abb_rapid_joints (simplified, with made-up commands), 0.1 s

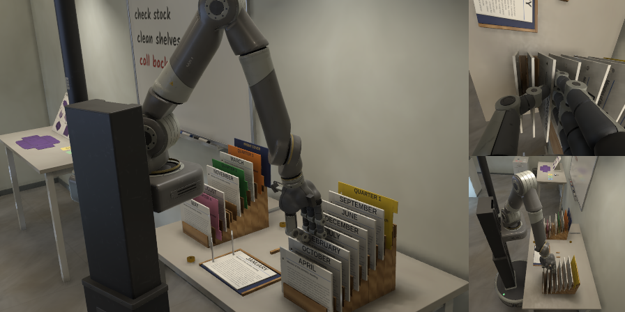R joints 64 28 1 137 65 14 -119, 297 -338 192, 27 -7 -96, 93 -24 28, 0, tips 0 -6 172, 30 15 190, 0 16 190, -30 15 190. Torso joints 920. Base. Camera -889 -1151 861, 71 64 -28, 66 -75 -6
MoveAbsJ [64.3,28.3,1.4,136.6,65.2,14.1,-119.2], v10, fine, tool0;
g_MoveTo 0.0;
Set_thumb [0.0,-6.0,172.1];
Set_index [30.3,15.2,189.7];
Set_middle [0.0,16.5,190.4];
Set_ring [-30.3,15.0,189.9];
Set_torso [920.1];
Set_base [0.0,0.0,0.0];

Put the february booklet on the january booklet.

MoveAbsJ [64.3,28.3,1.4,136.7,65.3,14.0,-119.2], v10, fine, tool0;
Set_thumb [0.0,-4.1,172.1];
Set_index [30.3,10.8,188.4];
Set_middle [0.0,12.3,189.2];
Set_ring [-30.3,10.7,188.8];
Set_base [-0.1,0.0,0.0];
